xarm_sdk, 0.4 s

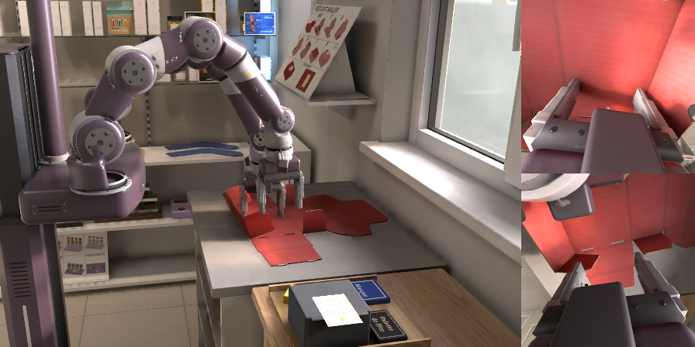R 484 -104 89, 5 0 -100, 100 5 5, 86. L 464 22 15, 0 0 -100, -100 -3 0, 93. Base. Camera 178 -1361 598, 19 93 -31, 98 -20 1
right.set_servo_cartesian([484.5, -104.2, 89.3, 177.4, 0.3, 93.1])
right.set_gripper_position(778)
left.set_servo_cartesian([463.6, 21.7, 14.8, -179.9, -0.1, -88.3])
left.set_gripper_position(845)
base.move(0.0, 0.0, 0.0)

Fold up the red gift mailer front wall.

right.set_servo_cartesian([503.3, -101.4, 80.4, 171.5, 0.2, 95.5])
right.set_gripper_position(773)
left.set_servo_cartesian([462.3, 22.3, 7.2, -179.9, 0.0, -88.5])
left.set_gripper_position(849)
base.move(0.0, -0.1, 0.0)
